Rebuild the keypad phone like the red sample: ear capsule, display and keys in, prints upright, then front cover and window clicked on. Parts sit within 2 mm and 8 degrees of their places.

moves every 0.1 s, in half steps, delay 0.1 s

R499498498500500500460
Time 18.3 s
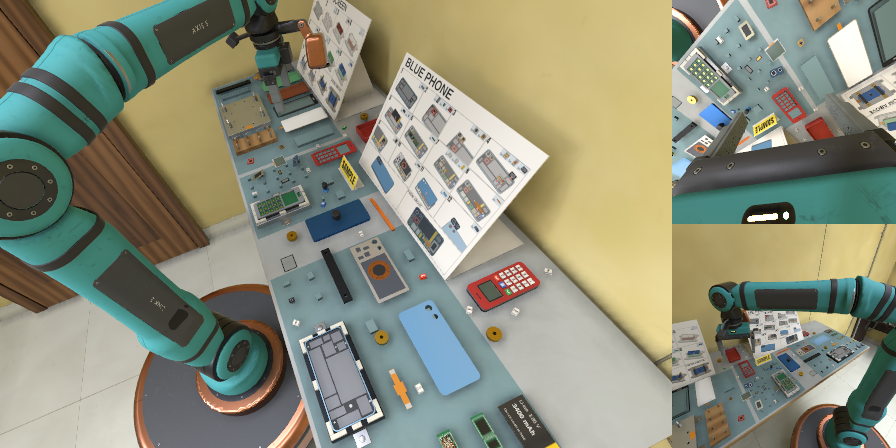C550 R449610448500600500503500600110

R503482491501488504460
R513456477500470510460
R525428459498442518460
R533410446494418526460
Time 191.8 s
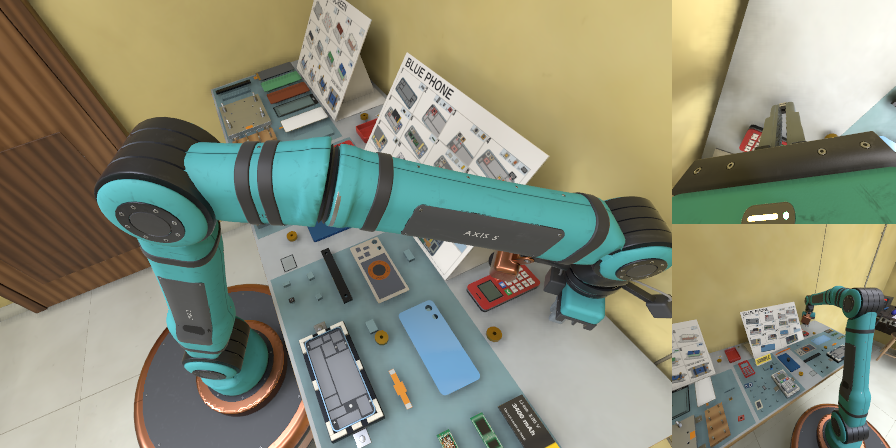C550 R573653314500600500457500410008

R389428486500510500500
R362462507500514500500
R348490536500518500500
R348496558500518500500
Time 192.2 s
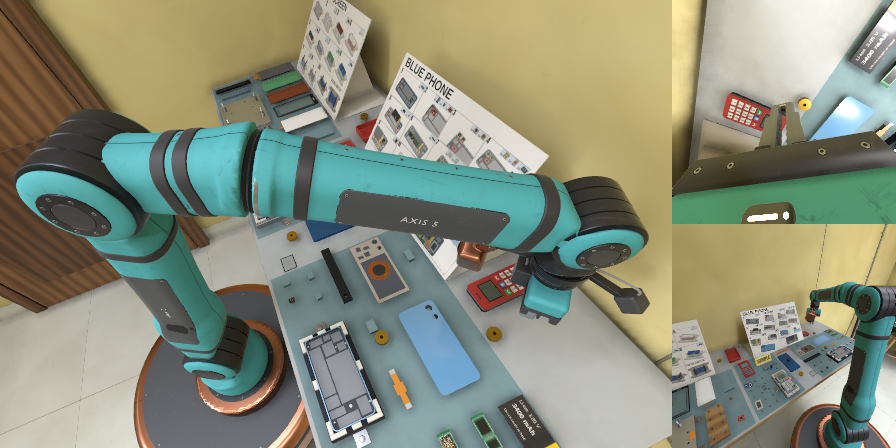C550 R554642312500600500451500413008

R352498574500520500500
R357498581501522502500
R358498587501524502500
R361498590501524502500
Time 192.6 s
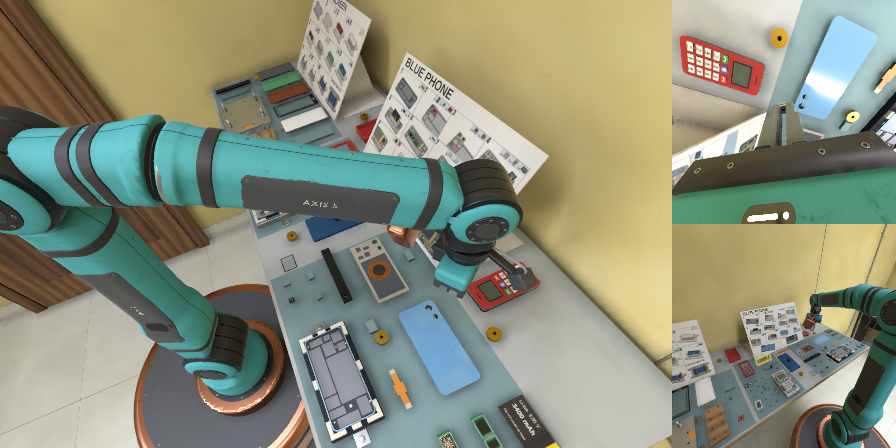C550 R528641325501600500440500420008

R360498593501524502500
R363498594501524502500
R363498594501524502500
R363498594501524502500
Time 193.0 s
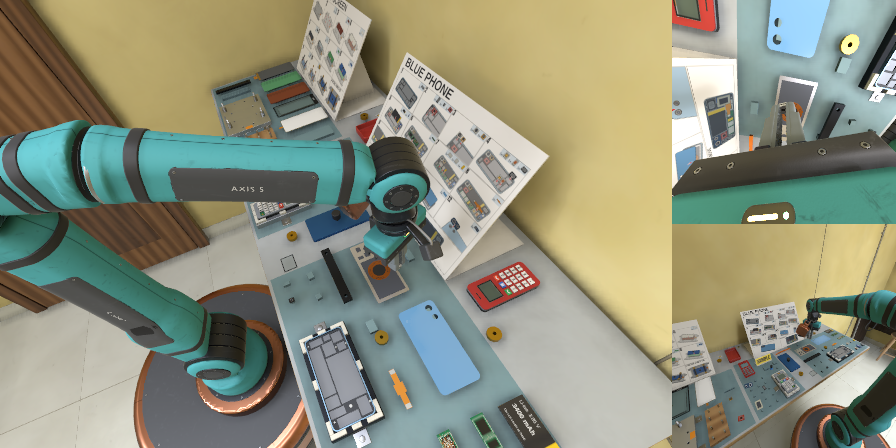C550 R504642341500600500429500430008

R362498592503524501500
R362498592503524501500
R365496592503524501500
R368496590503524501500
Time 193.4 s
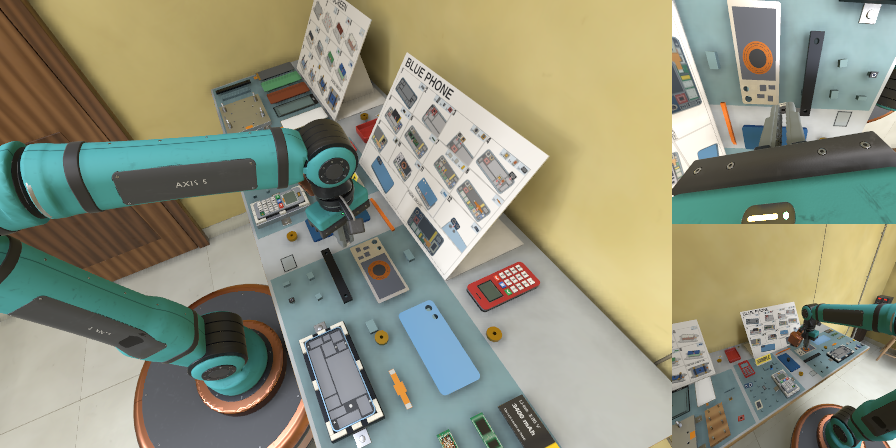C550 R480642357501600499419500441008

R373498587504522502500
R379498582502518503500
R386498578502516503500
R391498574501514502500
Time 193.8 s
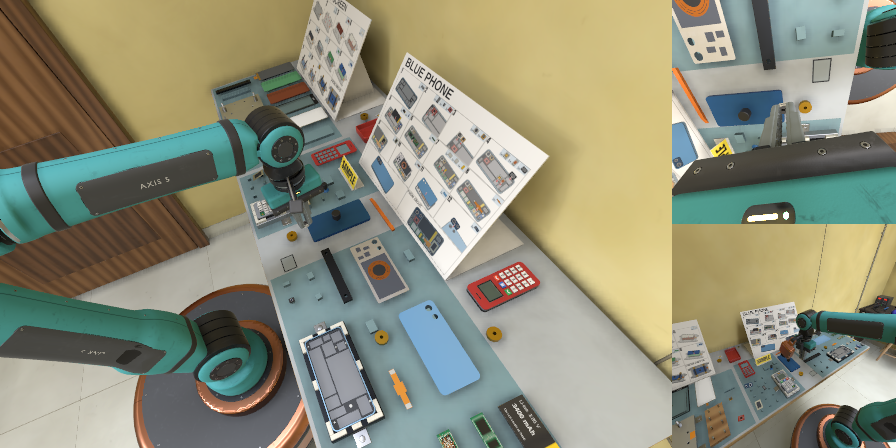C550 R458642372501600500412500452008

R394500572503514501500
R398508570503512501500
R400520570504512502500
R410534564502510503500
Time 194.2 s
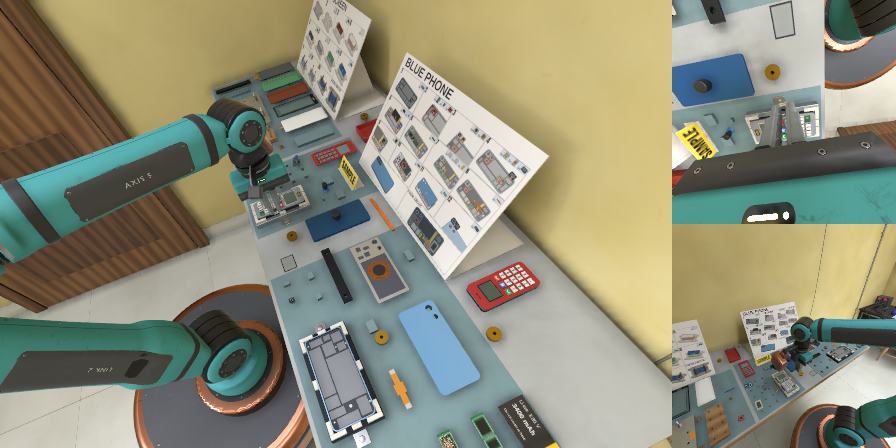C550 R439643384501600500408501460008

R433550548
R460552530
R481540515
R493520507
